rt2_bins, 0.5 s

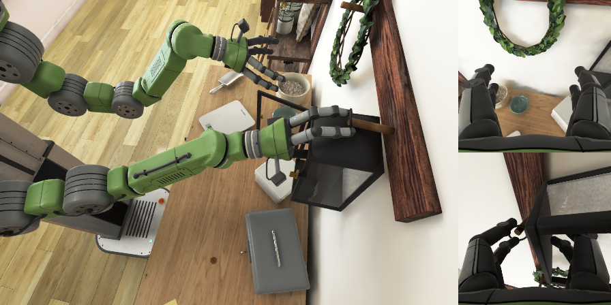R 876 39 508, 96 10 27, 26 11 -96, 51, tips 18 -36 147, 18 31 146, -18 35 145, -18 -37 147. L 755 315 419, 93 12 -34, 13 -99 0, 126, tips 18 74 147, 18 -74 147, -18 -74 147, -18 74 147. Camera 713 -211 874, -10 45 -89, 99 13 -4

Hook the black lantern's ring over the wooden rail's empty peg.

0 138 129 117 128 143 133 156 128 128 128 128 128 128 128 128 128 128 128 128 128 128 128 128 128 128 0 128 128 128 128 128 128 128 128 128 128 128 128
